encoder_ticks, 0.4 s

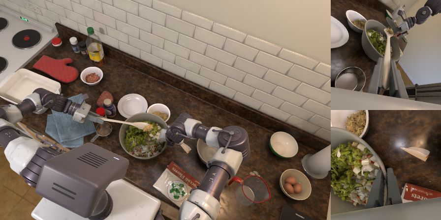R joints 87 11 -119 96 -48 -16 156, 505 4 91, 20 20 -96, 28 -95 -14, 10. L joints 10 73 -33 91 -42 48 60, 409 308 176, 23 -91 -35, -76 -39 52, 15. Torso joints 937. Camera 24 -150 1223, 48 19 -86, 46 -89 6
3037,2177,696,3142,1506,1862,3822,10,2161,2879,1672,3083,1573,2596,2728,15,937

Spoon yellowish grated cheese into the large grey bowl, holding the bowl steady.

3039,2170,696,3142,1495,1857,3834,0,2228,2838,1669,3030,1415,2625,2984,0,937
